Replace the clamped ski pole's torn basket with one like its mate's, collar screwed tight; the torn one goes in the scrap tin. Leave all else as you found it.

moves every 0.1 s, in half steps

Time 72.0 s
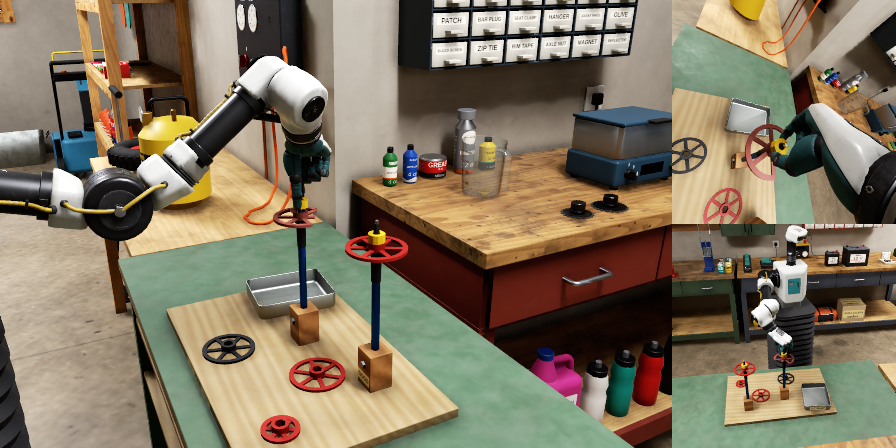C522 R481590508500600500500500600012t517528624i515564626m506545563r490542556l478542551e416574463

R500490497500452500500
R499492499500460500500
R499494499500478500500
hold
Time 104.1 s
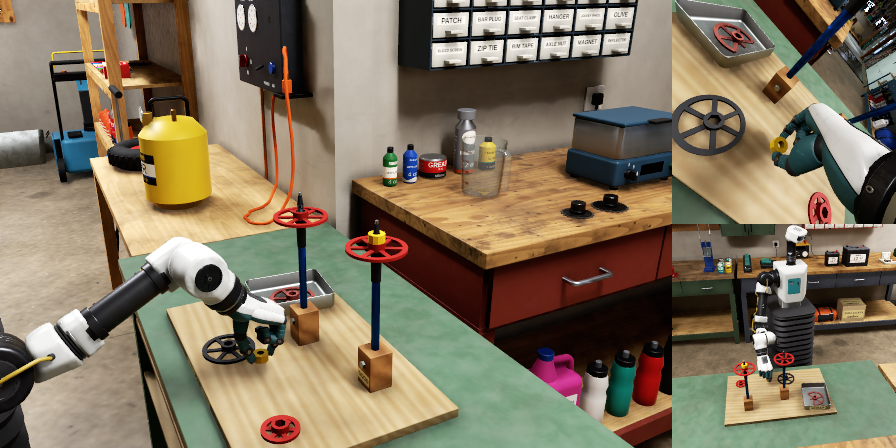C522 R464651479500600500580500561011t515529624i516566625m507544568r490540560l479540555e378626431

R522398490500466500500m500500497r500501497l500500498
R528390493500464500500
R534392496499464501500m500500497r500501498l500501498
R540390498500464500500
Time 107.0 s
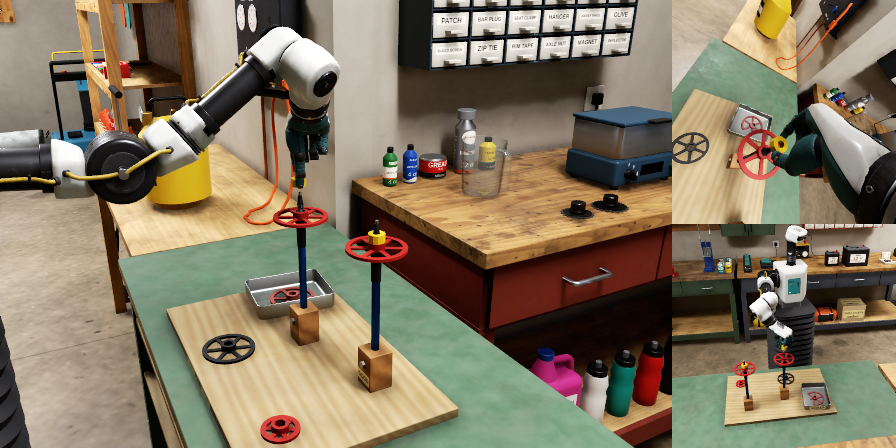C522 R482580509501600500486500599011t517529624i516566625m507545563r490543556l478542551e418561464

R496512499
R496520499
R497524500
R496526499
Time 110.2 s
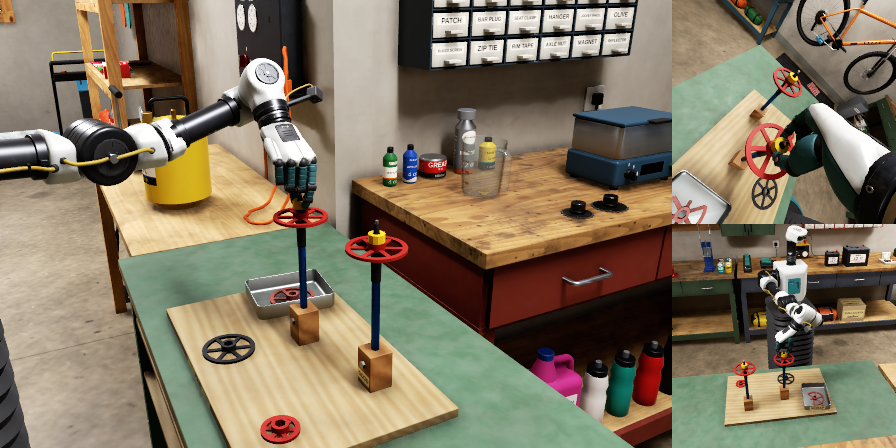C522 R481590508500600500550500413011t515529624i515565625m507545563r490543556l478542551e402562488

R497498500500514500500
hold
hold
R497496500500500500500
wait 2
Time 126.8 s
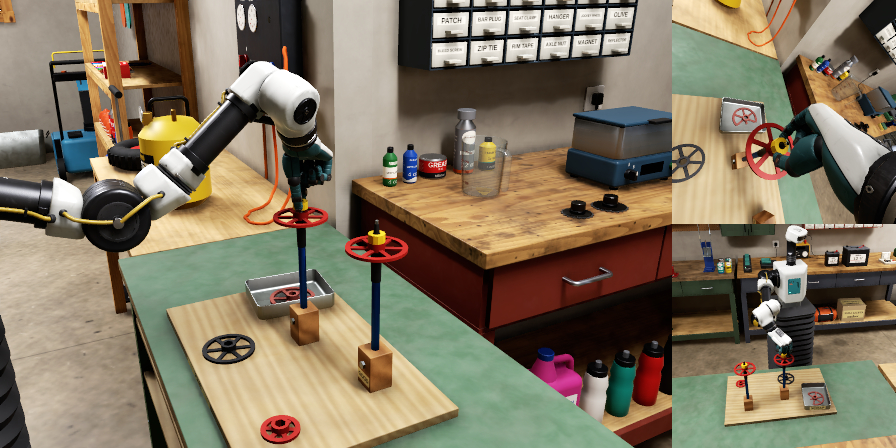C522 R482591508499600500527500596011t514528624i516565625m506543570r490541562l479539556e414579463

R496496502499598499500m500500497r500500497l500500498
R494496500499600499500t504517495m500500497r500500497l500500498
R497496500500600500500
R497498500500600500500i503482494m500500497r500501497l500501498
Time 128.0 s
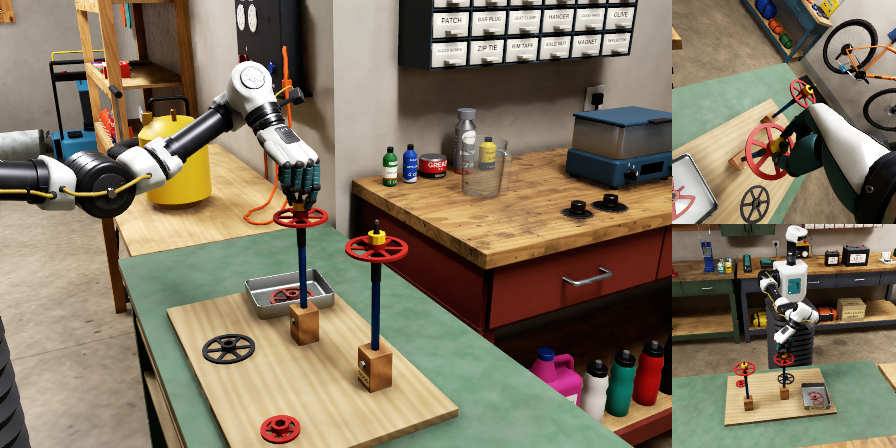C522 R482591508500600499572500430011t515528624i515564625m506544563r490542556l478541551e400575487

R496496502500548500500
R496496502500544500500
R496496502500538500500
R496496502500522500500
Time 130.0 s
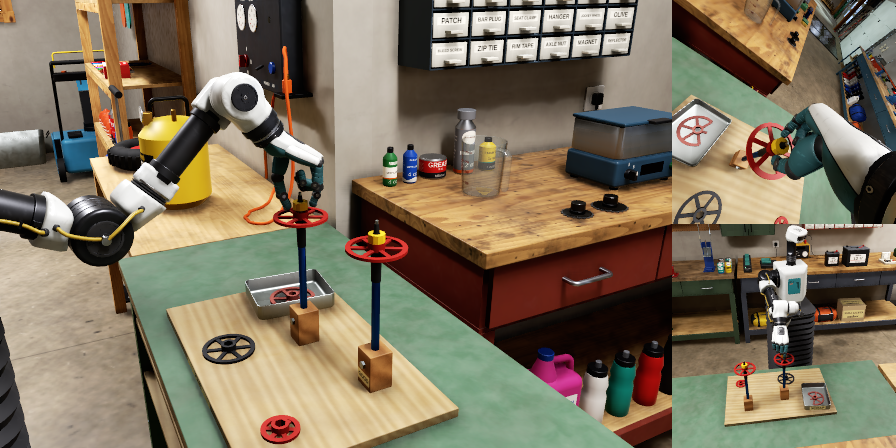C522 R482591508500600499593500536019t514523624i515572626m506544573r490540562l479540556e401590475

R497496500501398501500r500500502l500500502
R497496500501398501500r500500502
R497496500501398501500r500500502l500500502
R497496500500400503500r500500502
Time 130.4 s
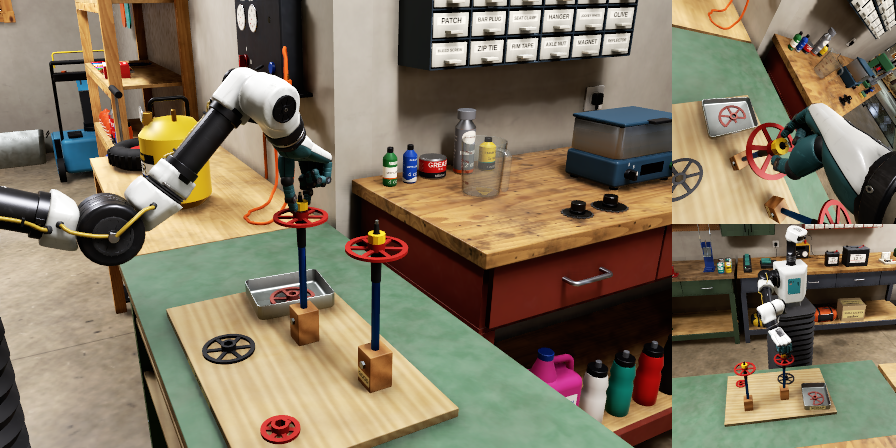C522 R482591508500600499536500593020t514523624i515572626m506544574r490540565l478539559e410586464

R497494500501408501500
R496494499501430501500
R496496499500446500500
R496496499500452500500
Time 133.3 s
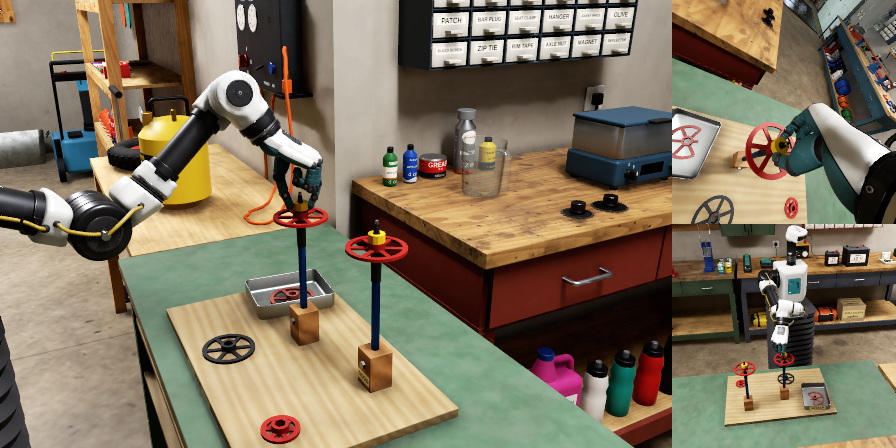C522 R482591508499600500600501504012t515528624i515565626m507545563r490542556l478542551e400589478

R496496502497602500500r499502499
R496496502497600500500
R496496502497596500500
R496496502499580499500
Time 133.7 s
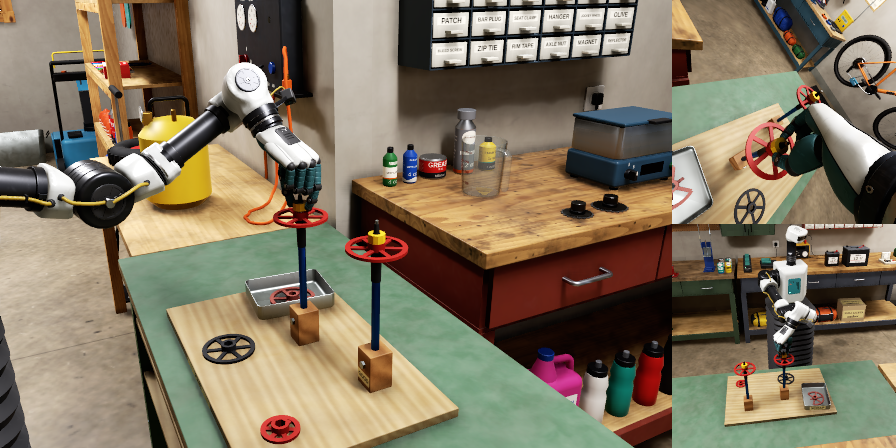C522 R482591508499600500579500438012t515528624i515565626m507545563r490543555l478542550e399579486

R496496502499560499500
R496496502500546500500
R497496503500544500500
R497496500500538500500
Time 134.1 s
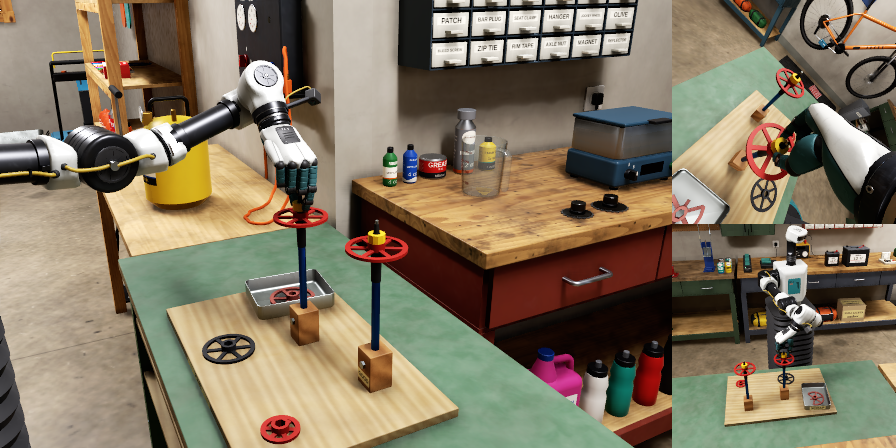C522 R482591508500600499553499415012t514528624i515565626m507545563r490543555l478542550e402564488

R497496500500522500500
hold
hold
Rt503517495i503481494
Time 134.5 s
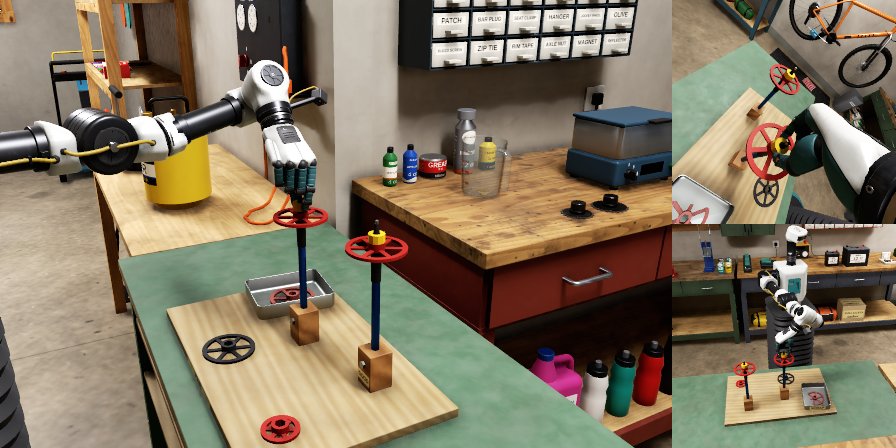C522 R482591508499600499547499412012t514528624i515565626m507545563r490543555l478542550e403557488

R496496502501496499500t501508498i501491498
R496496502501480499500t500499500i500501500
R496496502501464501500t500497500i500503500
R496496499500456500500t500495500i500504500
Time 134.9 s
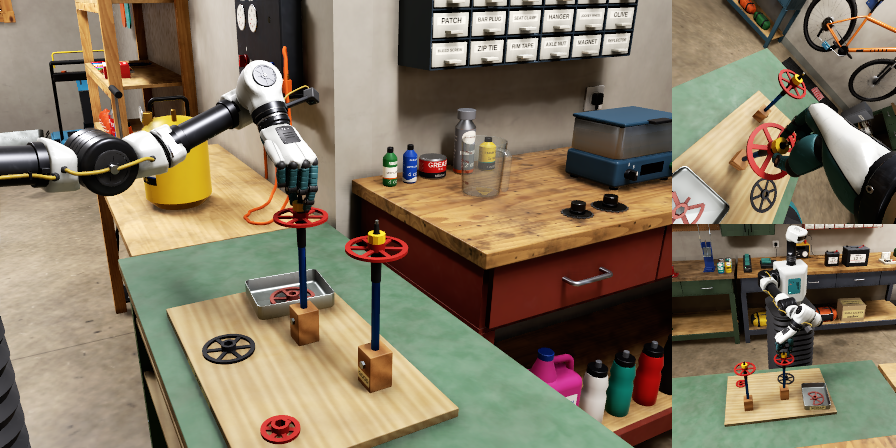C522 R482591508499600500561500421015t514526624i515568626m507545563r490543555l478542550e402566488

R496496499500454500500t500494500i500506499m500500502r500499502l500499501
R494498500500444500500t501497500i500504499m500498507r500498506l501498505
R497496500500424500500i500502499m500498508r500498504l500498504
R496498499500410500500m499499507r500497504l501498506
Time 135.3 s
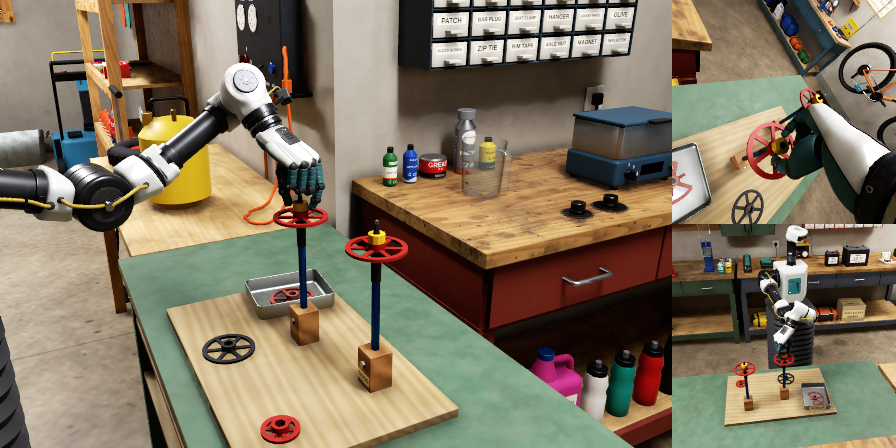C522 R482591508499600500586501450020t514522624i515572625m507543569r490541560l478540554e399580485

R497496497500402500500i500499500m499500505r500498504
R497496500500398500500m500500502l501500504
R497496500500398500500m500500502l501500502
R497498500500398500500r500500502l500500502
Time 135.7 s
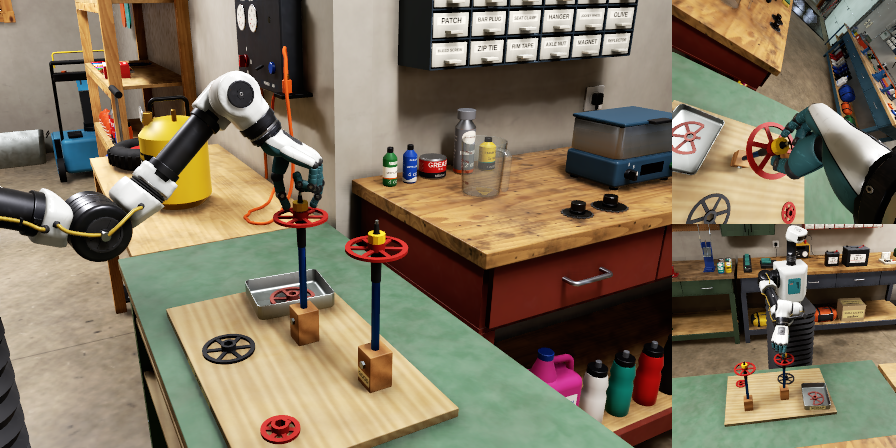C522 R482591508499600499596501528020t515522624i515572625m506543573r490539564l479539559e400590478

R497496500501398499500
R497496500501398501500
R497496500501398501500r500501501
R497496500501398501500
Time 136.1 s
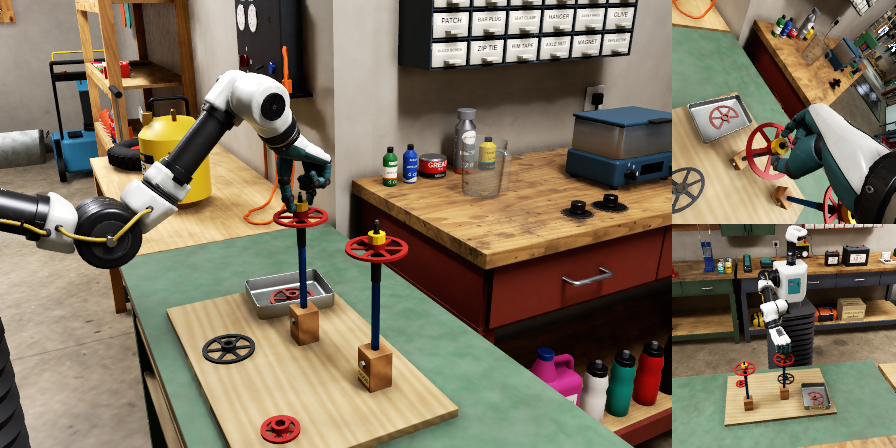C522 R482591508500600499553501585020t515522624i515572625m506543574r490540565l478539560e408588466

R496496499501400501500
R496494499501410501500
R497496500501430501500
R497496500501446501500
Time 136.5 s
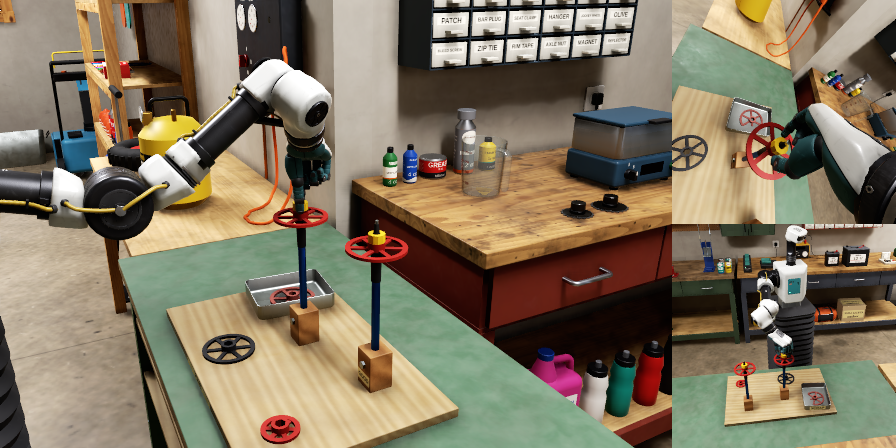C522 R482591508500600500497500600020t515522624i515572625m506543574r490540566l478539560e416575463

R496496502500452500500
R496494499500458500500
R494496500500474500500
hold
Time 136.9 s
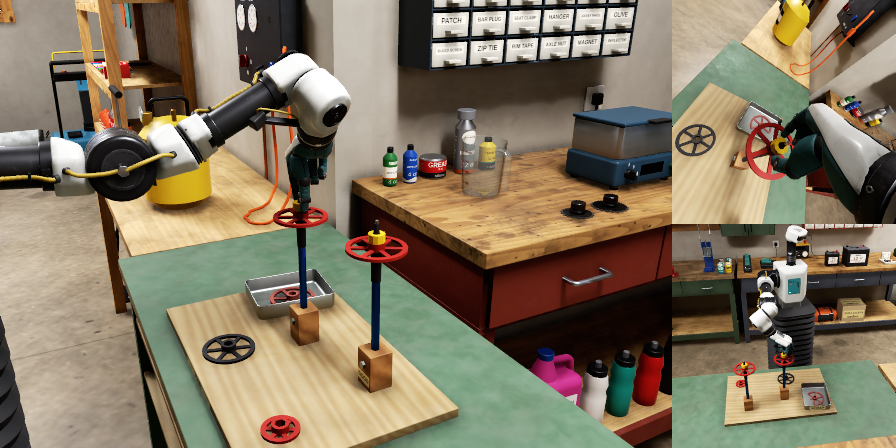C522 R482591508499600500472500596020t515522624i515572625m506543574r490540566l478539560e418560464

hold
R496496499
Rt500505500i500496500
hold
Ri500496500
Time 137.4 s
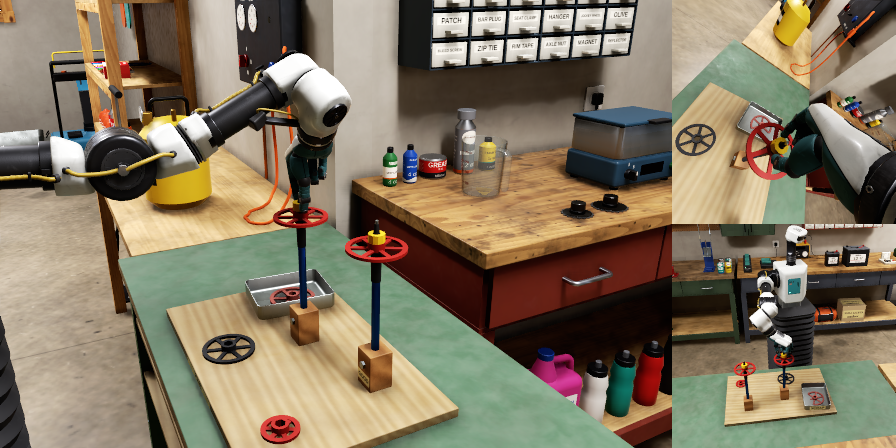C522 R482591508499600500472500596015t515526624i515569625m506543574r490540566l478539560e418560464

Rt500504500i500496500
R494496500500502500500t500499500i500496500
Ri500496500
R494496500500504500500t500504499
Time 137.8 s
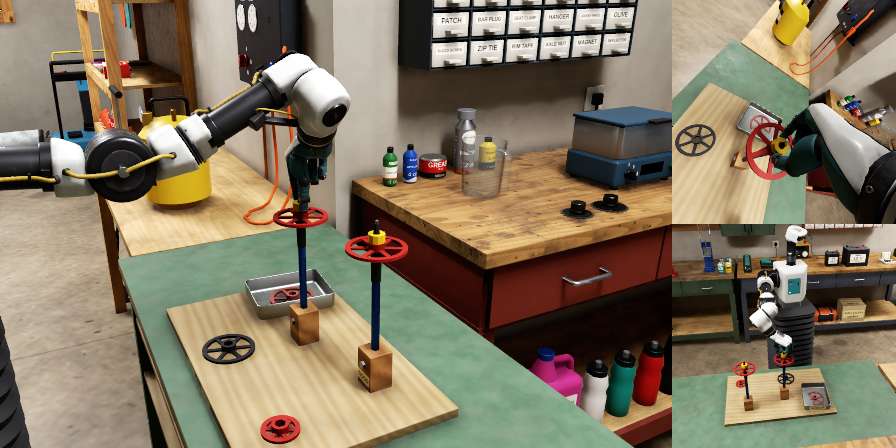C522 R482591508499600500473500596014t515526625i515567625m506543574r490540566l478539560e418561464

R496496499499520499500t501512497i501490497m500501498r500500498l501500498
R496498499499538499500t502519495i503484495m500500497r500500497
R496498499501548499500t502519495i503483494m500500497l501501497
R496496499501552499500i503483494m500500497r500500497
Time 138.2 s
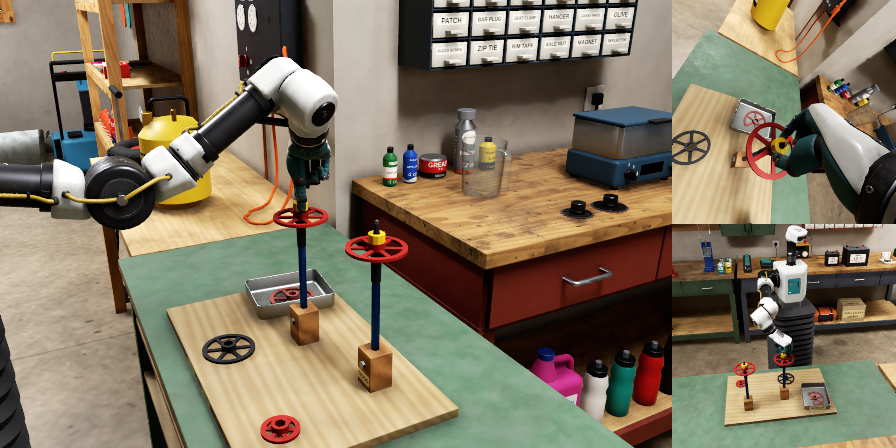C522 R482591508500600500496500600011t514528624i516565625m506543571r490540563l479539558e416573463

R496496502500568500500m500500497r500500497l501500497
R496498502499588501500t504517495i502482494m500500497l500500498
R496498502500598500500t504518495m500500497r500500497l500500498
R496498502499600499500m500500497l500500498
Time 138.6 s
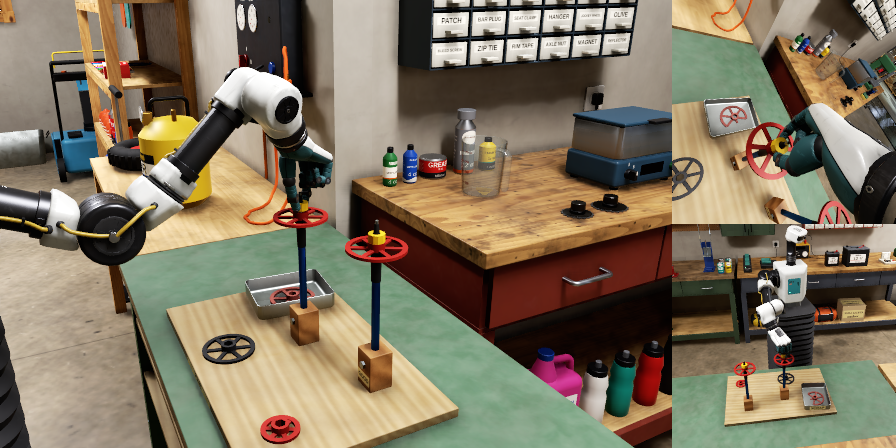C522 R482591508499600500551500586010t513529624i516565625m506543568r490540560l479540555e410587465

R496496502499602499500
R496496502499602501500t504518495i502483495m500500497r500501498l500501498
R496498502499602501500
R496498502497600500500
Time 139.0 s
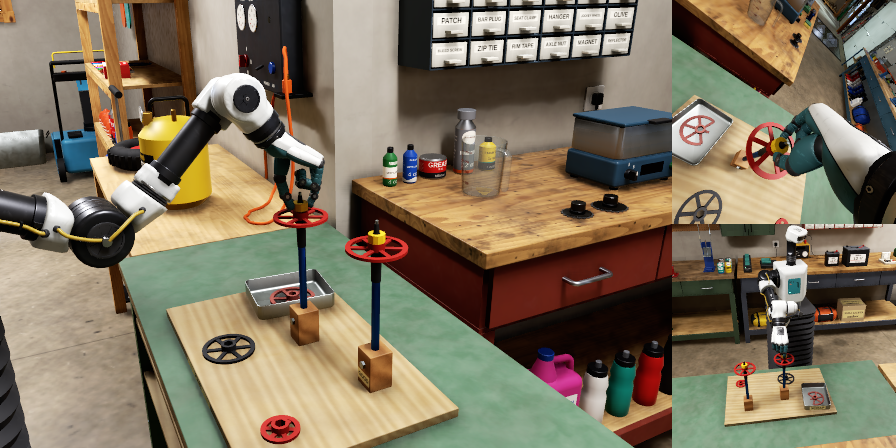C522 R482591508499600501592501539010t514529624i515565625m506544565r490540558l478540553e401590475

R496498502496600499500m500501499r500501498l500501498
R499498501497600500500
R499498501497600500500
R497496503499598499500m500501499r499502499
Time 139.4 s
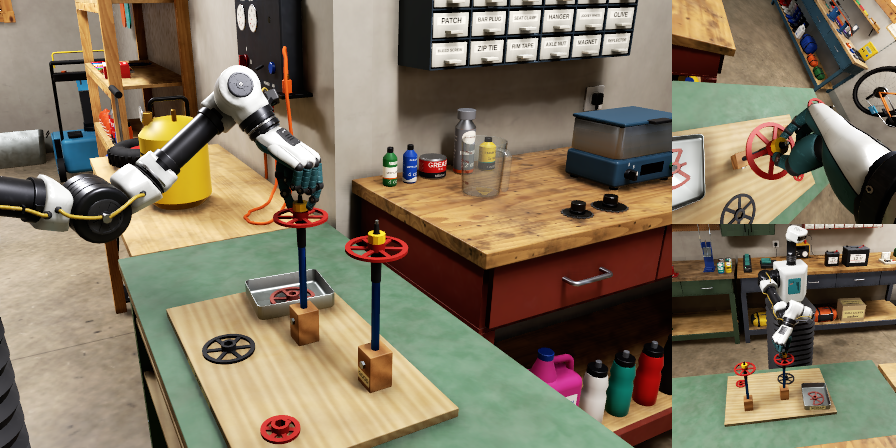C522 R482591508499600500591501459011t514529624i515565625m506544563r490541556l478541551e398582484

R497496500499580499500
R497496500499560499500
R497496500499548501500
R497498500500544500500
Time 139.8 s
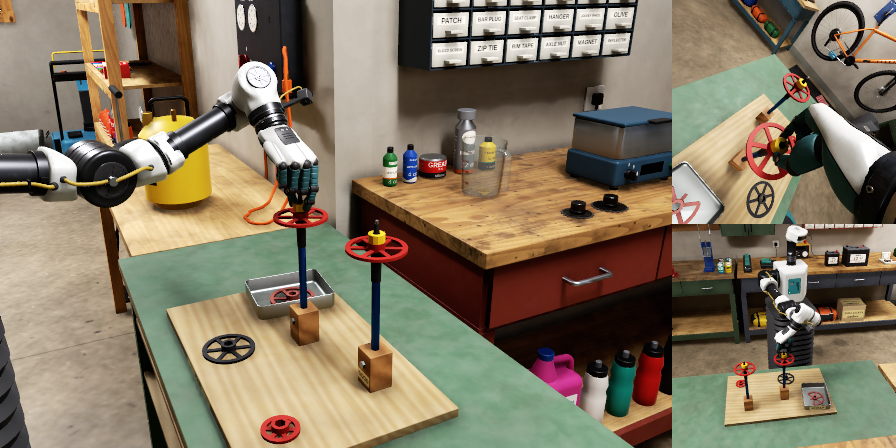C522 R482591508500600499562500422011t514529624i515565625m506545562r490543556l478542551e401569488

R497498500500538500500
R497496500500522500500
hold
hold
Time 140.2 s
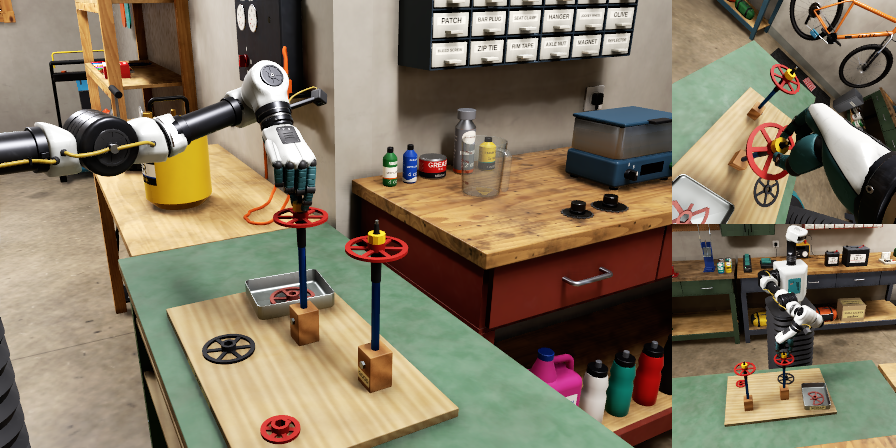C522 R482591508500600499548500412011t514529624i515565625m506545562r490543556l478542551e403558488

Rt505516495i503484495
R497498500500496500500t502507498i501493498
R497498500500482500500t500499500i500501500
R497496500500464500500t500498500i500503500
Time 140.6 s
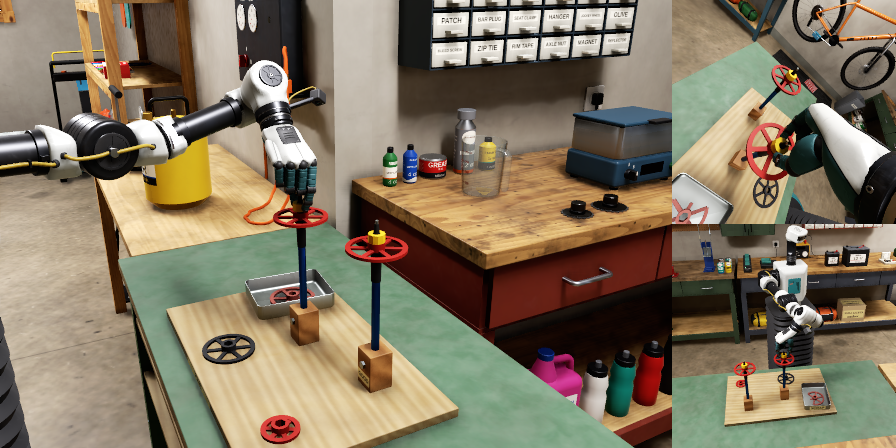C522 R482591508499600500552500414013t514528624i515566625m506545562r490543556l478542551e403561488

R496498502500456500500t500496500i500504500
R494498500500454500500t500496500i500504500
R496496499500444500500
R496496499500424500500i500501500m500499505r500499502l500499501
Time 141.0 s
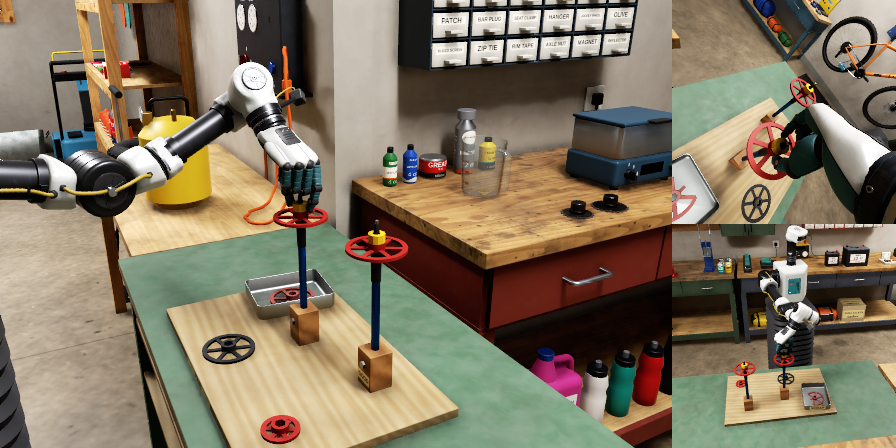C522 R482591508499600500578500437019t514524624i515571625m506545562r490543556l478542551e400576486

R496496499500408500500t501499500m500499506r500498506l501498506
R496496499501402499500r500498505l500499504
R497496500501400499500m500500506r500500505l501499503
R497496500500398500500m500500502r500499505l501499503
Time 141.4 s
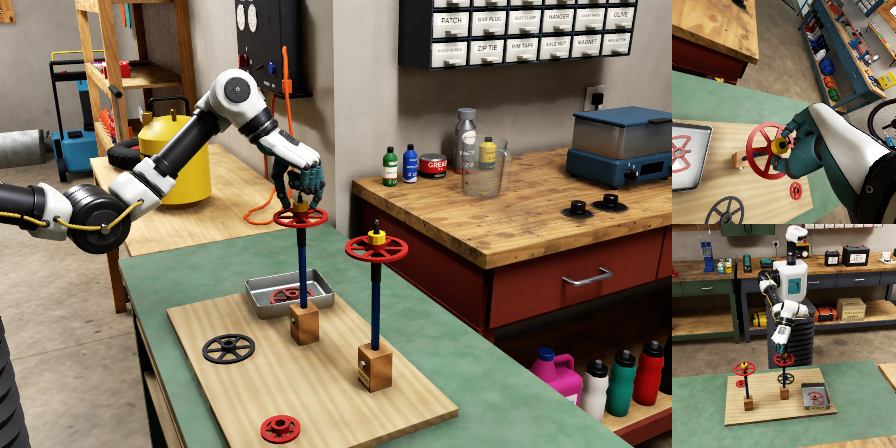C522 R481592508500600500600500500019t515523624i515571625m506544569r490541561l478540555e399589480

R497496500500398500500m500500502r500499505
R497496500500398500500m500500502
R497496500501398501500l500500502
R497494500501398501500
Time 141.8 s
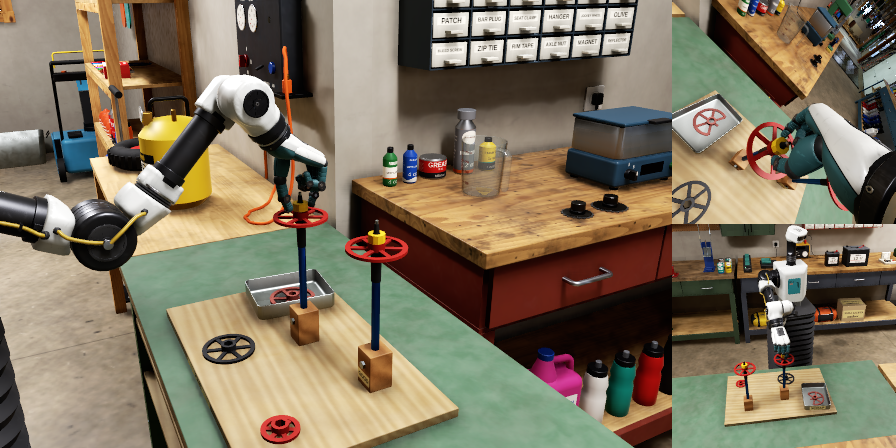C522 R482592508500600499574501567019t515523624i515571625m507544572r490540566l479539558e406590469

R497496500501398501500m500500502
R497496500501400501500
R497496500501408501500
R496494499501430501500m500500501
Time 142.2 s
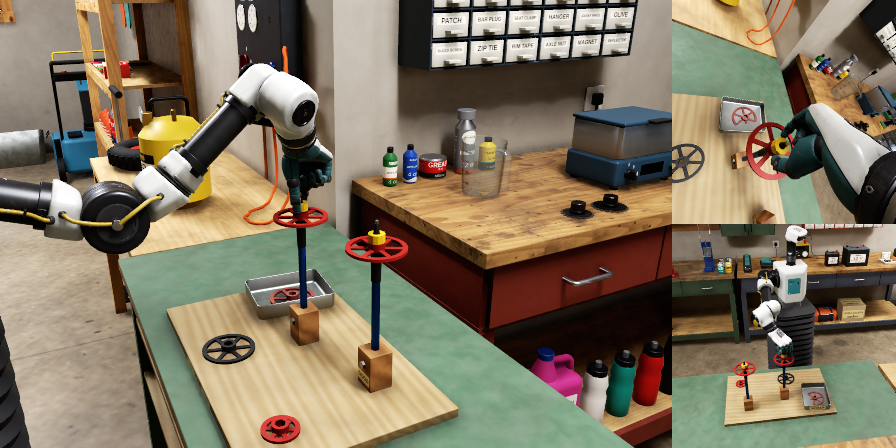C522 R482592508500600499519501598019t515523624i515571625m507544573r490540566l478539559e415578463

R496494499500446500500
R497496500500452500500
R496496502500458500500
R494496500500474500500
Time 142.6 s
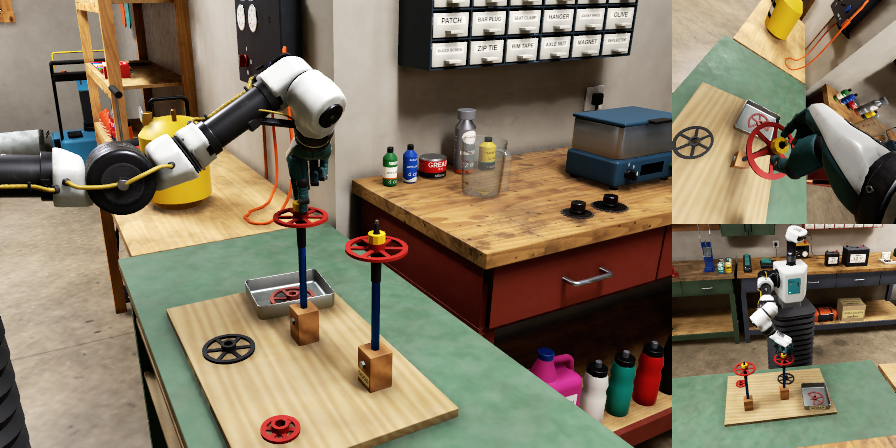C522 R482591508499600500476500597019t515523624i515571625m507544574r490540566l478539559e418563464

hold
hold
hold
Rt500505500i500495500
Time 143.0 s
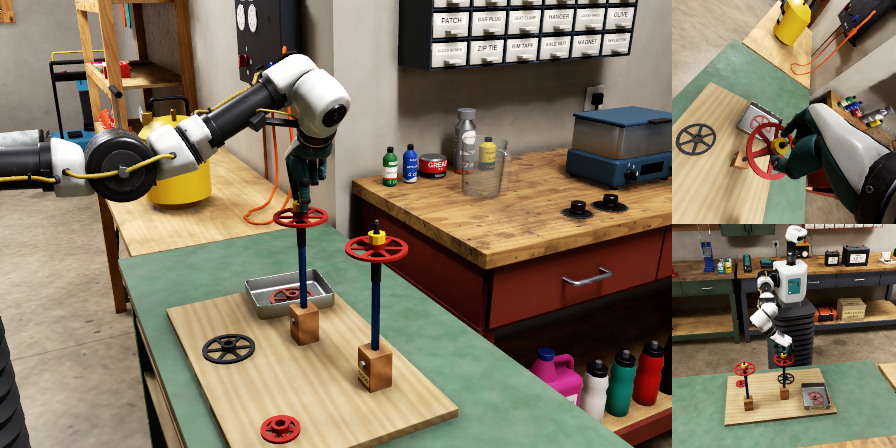C522 R482591508499600500472500596019t515523624i515571625m507544574r490540566l478539559e418561464

hold
Ri500495500
R494496500500502500500t500504500i500495500
Rt501506499i501494499
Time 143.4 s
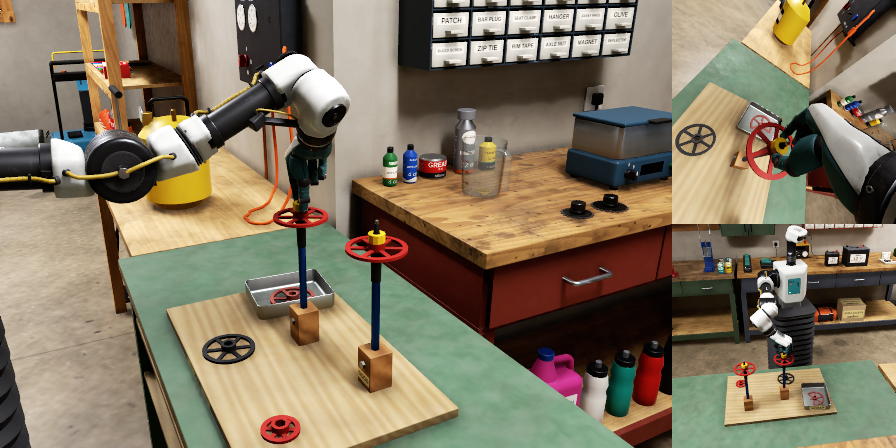C522 R482591508499600500473500596013t515526625i515566626m507544574r490540566l478539559e418561464

R496496499500504500500t502513496i502487496m500500497r500500497l501501498
R497496500500520500500t502519494i503482494
R496496499500538500500m500500497l501501497
R494496500501548499500t502519495i502482494m500500497r500500497l501500498
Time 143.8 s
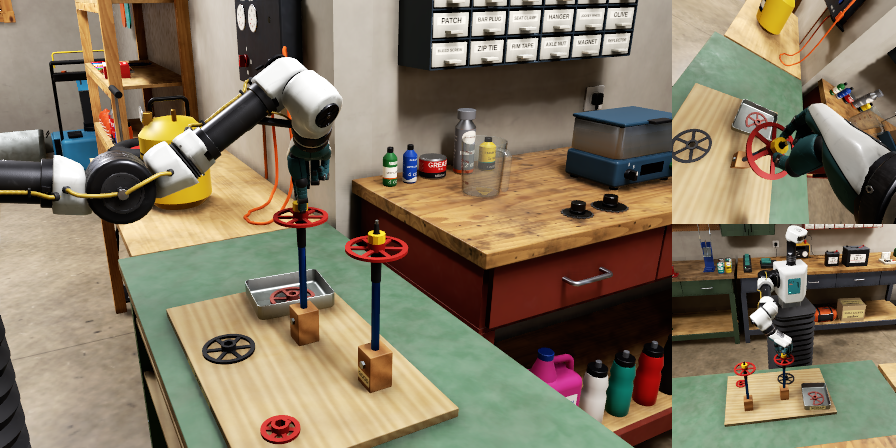C522 R482591508499600500491500600011t514528624i516565625m507544571r490540563l479540557e417569463

R494496500499552499500t503515496i502485495m500500497l500500498
R494496500499568499500t503508498i501492498m500500497r500500497l500500498
R496496502500588500500m500500497r500500497l500500498
R496496502500598500500t503510498i501490498m500500497l500501498
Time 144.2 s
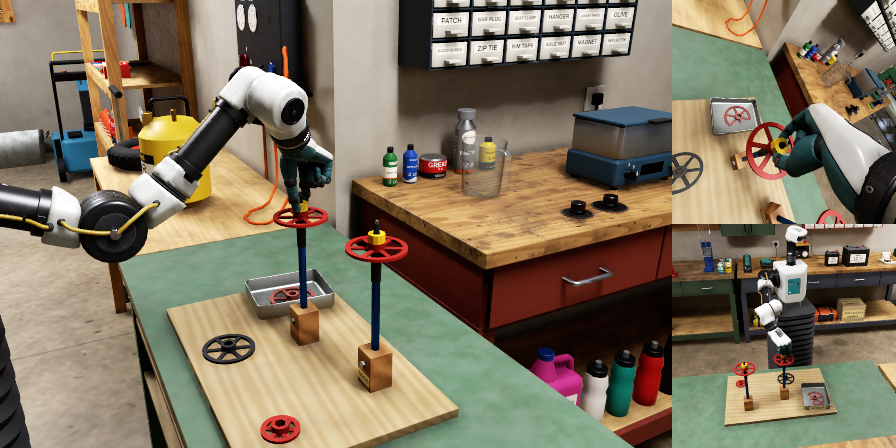C522 R482591508500600500543500590012t514527624i515566625m507544567r490540560l479540554e412584463

R496496502500602500500t503512497i501488497m500500497r500501497l500501498
R496496502499602499500t503514497i502486496m500500497l500501498
R496496502497602500500t504516496i503484495r500501498l500501498
R496498502497600500500t504518495i503482494m500501498r500501498
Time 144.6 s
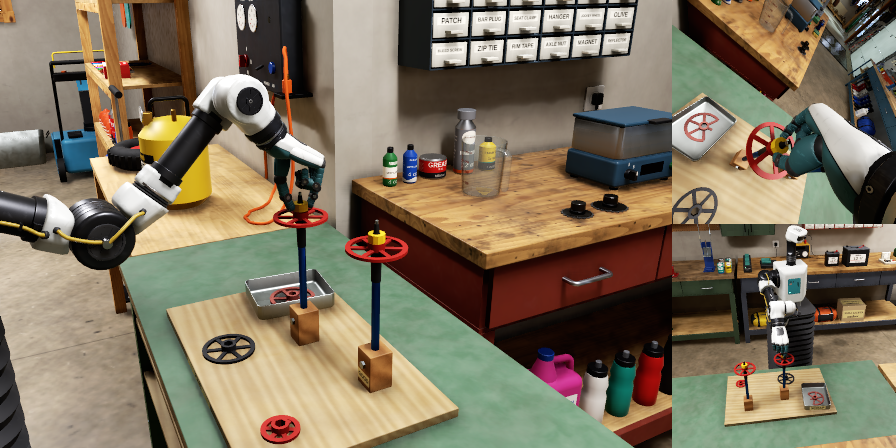C522 R482591508499600500592501538011t514528624i515566625m507544564r490541557l478541552e403591473

R496498502497600500500i503481494
R496496502497600500500r500501499
R497496503497602500500r500502499
R497496503497600500500
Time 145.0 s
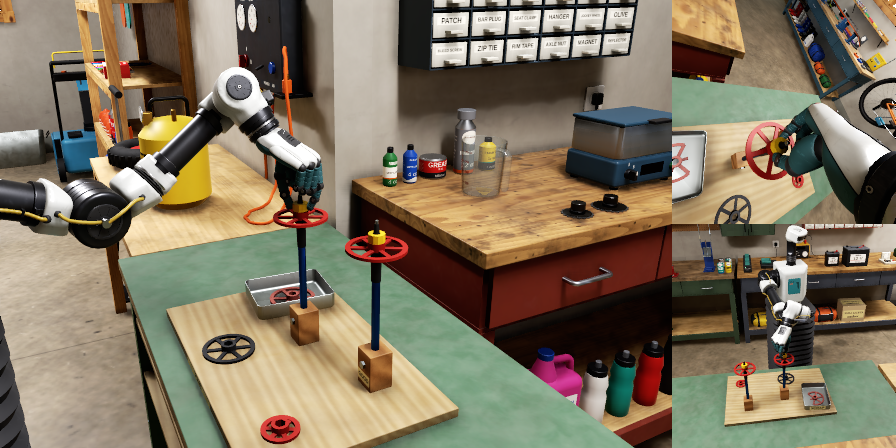C522 R482592508499600500597501477012t514528624i515565625m507545563r490542556l478541551e398586483

R497496503499598499500
R496496502499580499500
R496496502497560500500
R496496502499548501500
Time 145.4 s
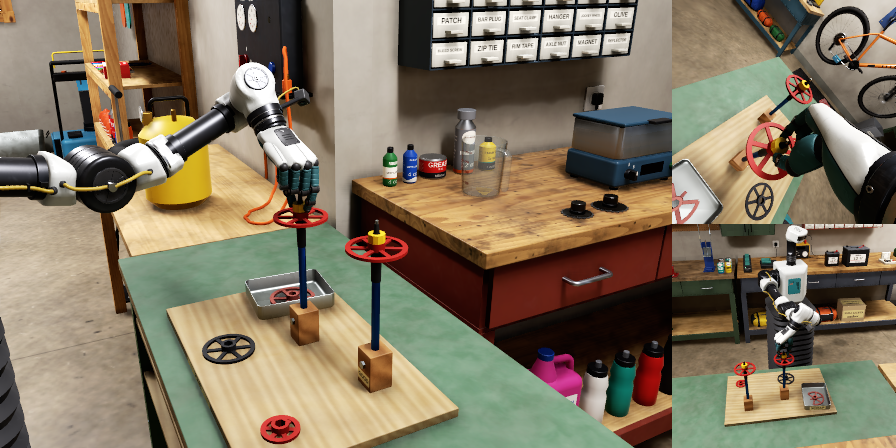C522 R482592508500600500569500427012t514528624i515565625m507545563r490543556l478541551e400573487

R497496503499544501500
R497496500500538500500
R496496499500524500500
Rt506519494i502482494
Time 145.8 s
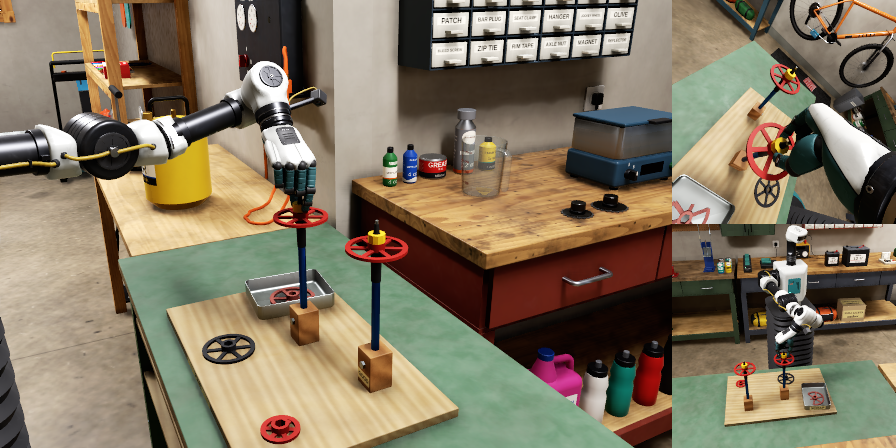C522 R482592508500600500547500412012t513528624i516565625m507545563r490543556l478541551e403559488

hold
hold
Rt503512497i502488497
R496496502500496500500t500503499i500497499
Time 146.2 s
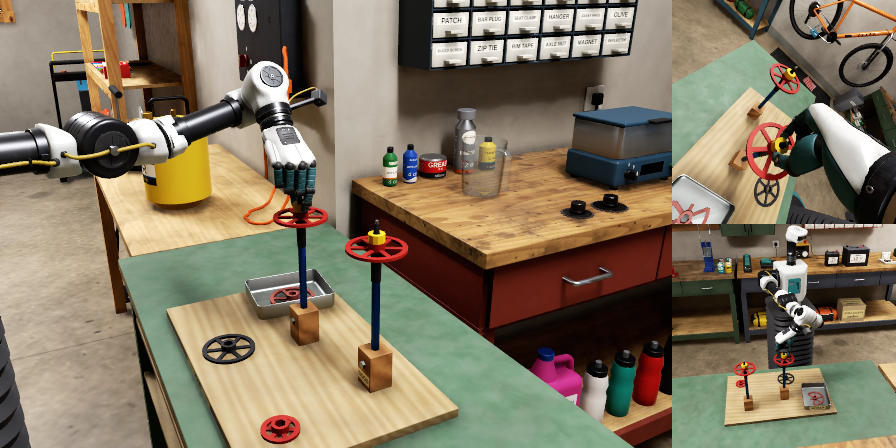C522 R482592508500600500547500412012t514528624i515565625m507545563r490543556l478541551e403559488

R496496502500480500500t499498500i500502500
R496496502500464500500t500496500i500503500
R496498499500456500500t500495500i500504500
R496496499500456500500
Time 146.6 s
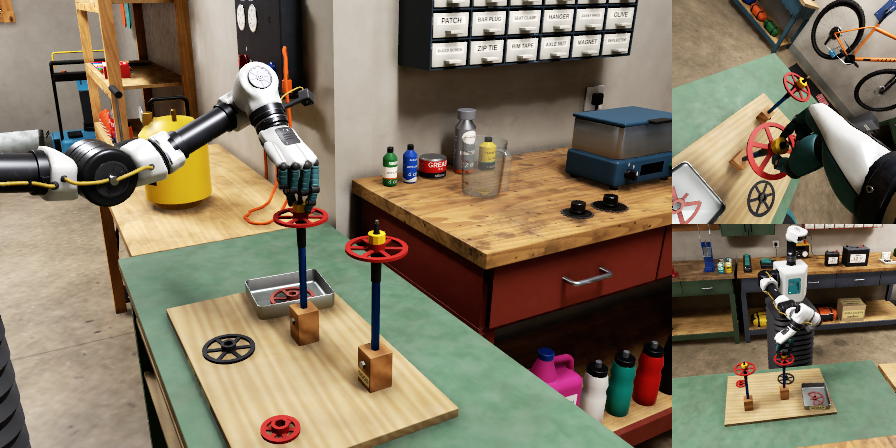C522 R482592508499600500568500426018t514524624i515570626m507545563r490543556l478541551e401570487

R496496499500442500500m500499503r500499502l500499501
R497496500500422500500t501499500m500499506r500496503l501498503
R497498500500404500500t501500500r500499505l501498505
R497496500500400500500m499500506r500499504l501499503
